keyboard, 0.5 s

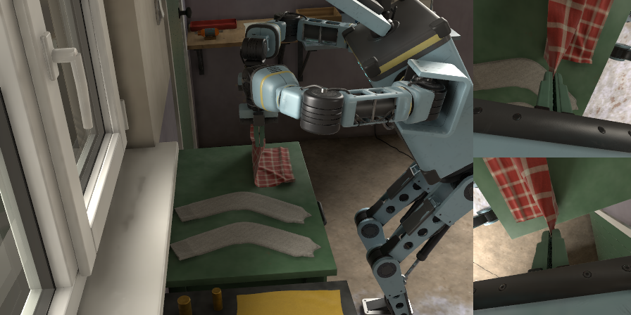R 21 792 1757, -2 100 -1, -100 -2 8, 3. L 24 795 1518, -1 100 2, 100 1 0, 2. Base. Camera 1058, -3 49 87, 100 6 0

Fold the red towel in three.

R> d74 f29 k1 z3 L> d72 f29 s1 x2
